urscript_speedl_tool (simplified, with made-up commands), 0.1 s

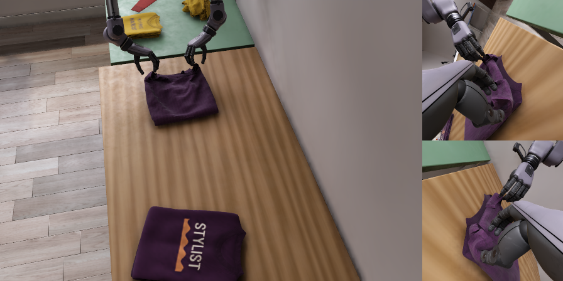R -289 1303 1566, 20 89 -40, 96 -10 26, 41, tips 15 19 124, 23 75 126, 5 74 126, -13 74 122, -34 75 109. L -71 1304 1626, 3 91 -42, 96 9 26, 40, tips 15 -19 124, 23 -75 125, 5 -74 125, -13 -75 121, -34 -75 110. Base. Camera 1370, 0 75 66, 100 0 0

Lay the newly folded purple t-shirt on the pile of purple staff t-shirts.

right: speedl(in_tool([-0.032, 0.010, -0.041, 0.01, 0.14, 0.04]), a=5)
right: rq_move(148)
right: set_thumb([0.000, 0.000, 0.000])
right: set_index([0.000, 0.000, 0.000])
right: set_middle([0.000, 0.000, 0.000])
right: set_ring([0.000, 0.000, 0.000])
right: set_little([0.000, 0.000, 0.000])
left: speedl(in_tool([-0.032, -0.007, -0.038, -0.01, 0.01, -0.03]), a=5)
left: rq_move(148)
left: set_thumb([0.000, 0.000, 0.000])
left: set_index([0.000, 0.000, 0.000])
left: set_middle([0.000, 0.000, 0.000])
left: set_ring([0.000, 0.000, 0.000])
left: set_little([0.000, 0.000, 0.000])
set_base([0.000, 0.000, 0.00])
